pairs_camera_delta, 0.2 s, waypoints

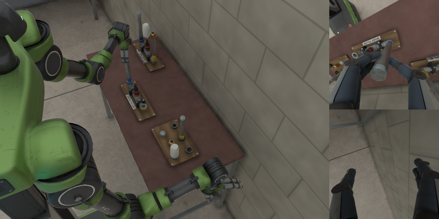R 251 350 1234, 55 41 72, 79 -54 -29, 126, tips 0 -75 146, 12 74 147, -12 74 147. L -225 -293 1715, 1 76 65, 2 -65 76, 16, tips 0 17 144, 12 -15 146, -12 -16 146. Base. Camera 2129, -1 -63 -78

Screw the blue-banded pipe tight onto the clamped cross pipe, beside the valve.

R: position x=+0 y=+0 z=+0 index index_x=+0 index_y=+0 index_z=+0 middle middle_x=+0 middle_y=+0 middle_z=+0 | L: position x=+0 y=+0 z=-1 rotation rx=+0.0 ry=+4.2 rz=+4.9 grip=-15 thumb thumb_x=+0 thumb_y=-21 thumb_z=-9 index index_x=+0 index_y=+20 index_z=-10 middle middle_x=+0 middle_y=+19 middle_z=-9 | base forward=+0 left=+0 turn_left=+0.0
